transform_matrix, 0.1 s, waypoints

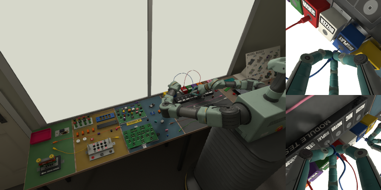R 593 14 67, 55 44 -71, 58 42 70, 6, tips 0 -9 143, 13 6 145, -9 4 143. L 687 162 91, 64 -34 -69, -61 32 -73, 5, tips 0 8 143, 11 -4 144, -11 -4 144. Base. Camera -338 821 1099, 70 -25 -67, -35 -94 -2
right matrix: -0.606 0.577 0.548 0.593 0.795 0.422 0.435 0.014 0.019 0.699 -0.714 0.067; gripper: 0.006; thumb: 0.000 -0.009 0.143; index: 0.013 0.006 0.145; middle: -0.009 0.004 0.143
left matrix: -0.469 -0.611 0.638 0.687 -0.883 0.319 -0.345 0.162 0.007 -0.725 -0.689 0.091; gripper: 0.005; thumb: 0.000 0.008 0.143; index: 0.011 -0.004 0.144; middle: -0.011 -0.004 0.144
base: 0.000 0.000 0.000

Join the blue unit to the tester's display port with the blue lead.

right matrix: -0.606 0.577 0.547 0.596 0.795 0.423 0.434 0.014 0.020 0.698 -0.715 0.062; gripper: 0.000; thumb: -0.001 -0.009 0.142; index: -0.004 0.003 0.136; middle: 0.009 0.002 0.133
left matrix: -0.469 -0.607 0.641 0.689 -0.883 0.316 -0.347 0.162 0.008 -0.729 -0.684 0.086; gripper: 0.000; thumb: 0.000 0.009 0.143; index: -0.008 -0.002 0.134; middle: 0.007 -0.002 0.134
